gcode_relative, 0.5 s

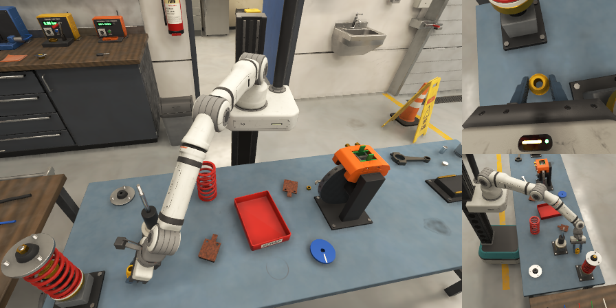R 732 -402 784, 4 -58 -81, -100 -7 0, 38. Base. Camera 1017 -105 1528, -74 1 -67, 1 100 1

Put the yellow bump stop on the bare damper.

G91 G1 X-3.8 Y1.8 Z118.6 A0.4 B-0.1 C3.6 S24.1
